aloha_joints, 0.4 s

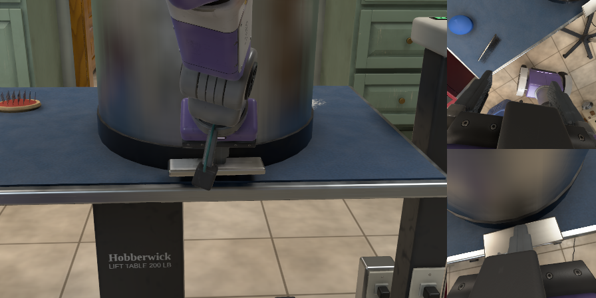R joints 7 94 27 50 -49 8 -17, 683 60 46, 54 48 -69, 66 -75 0, 0. L joints 14 25 3 93 -24 60 1, 466 313 326, 0 0 -100, 0 -100 0, 94. Torso joints 202. Camera 124 -438 338, 70 61 -36, 66 -75 1
[0.238, 0.434, 0.054, 1.630, -0.425, 1.050, 0.020, 1.00, 0.125, 1.637, 0.468, 0.878, -0.860, 0.139, -0.290, 0.00, 0.202]

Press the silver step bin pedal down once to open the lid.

[0.237, 0.441, 0.054, 1.621, -0.425, 1.055, 0.019, 1.00, 0.134, 1.696, 0.509, 0.811, -0.867, 0.180, -0.338, 0.00, 0.202]
